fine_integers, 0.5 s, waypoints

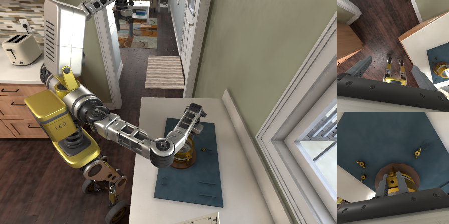R 396 -458 87, 0 0 -100, 9 -100 0, 22. L 487 154 465, 0 0 -100, 0 -100 0, 110. Base. Camera -151 -737 846, 56 45 -69, 67 -74 6
39620,-45842,8680,31375,1382,51,2189,48743,15369,46479,31410,12,8,11000,0,0,0

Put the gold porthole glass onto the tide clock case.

39658,-45857,7962,31372,1532,-88,1077,48678,15411,46506,31404,12,23,11000,-9,-2,-1
